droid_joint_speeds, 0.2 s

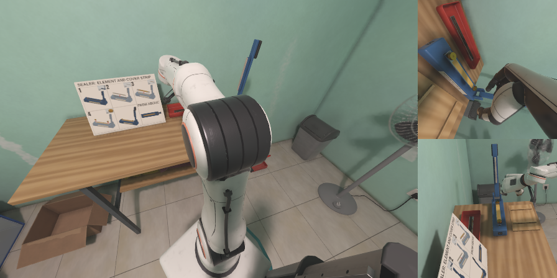R joints 21 0 100 -74 67 2, 493 -375 204, -40 -58 -70, 82 -57 0, 33, tips 21 28 176, 22 104 178, 9 62 105, -14 57 94, -30 56 84. Torso joints 344. Base. Camera 2 99 566, 54 -49 -68, -68 -73 0

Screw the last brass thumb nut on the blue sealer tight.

done
